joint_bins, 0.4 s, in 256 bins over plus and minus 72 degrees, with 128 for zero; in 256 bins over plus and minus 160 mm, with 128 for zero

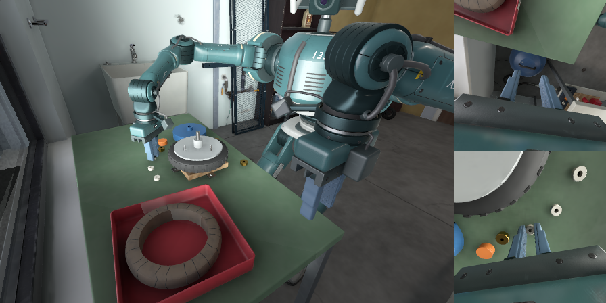R joints 97 32 -110 75 -80 76 -81, 556 -204 20, 0 -1 -100, 86 52 -1, 16. L joints 99 52 -84 84 94 -104 -63, 508 319 172, -1 1 -100, -99 10 1, 36. Torso joints 322. Base. Camera 781 415 412, -57 -64 -52, -76 65 3

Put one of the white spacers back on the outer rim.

140 127 135 139 133 141 119 27 128 128 128 128 128 128 128 84 128 128 128 128
